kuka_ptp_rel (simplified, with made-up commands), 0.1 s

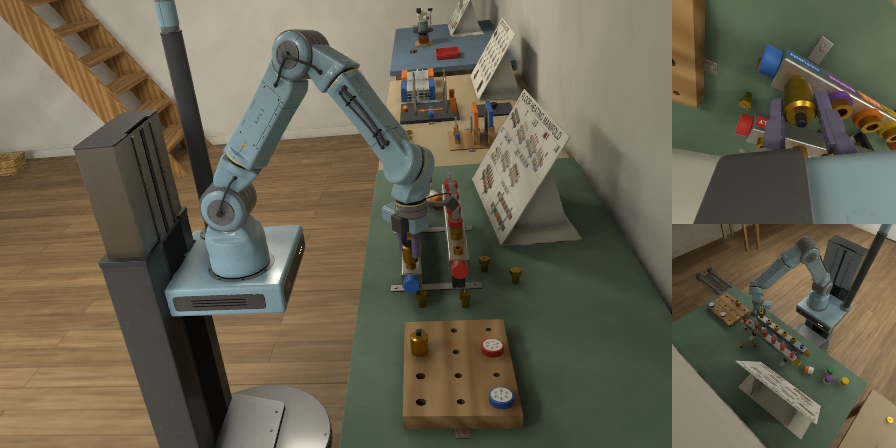R joints 3 30 -26 109 4 53 87, 500 -176 941, 0 0 -100, -65 76 0, 30. Torso joints 488. Base. Camera 538 -1337 1591, -15 89 -44, 99 11 -11

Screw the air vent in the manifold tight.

PTP_REL {A1 -2.25, A2 0.62, A3 -3.50, A4 0.35, A5 2.33, A6 0.57, A7 9.16}
GRIP(0.8)
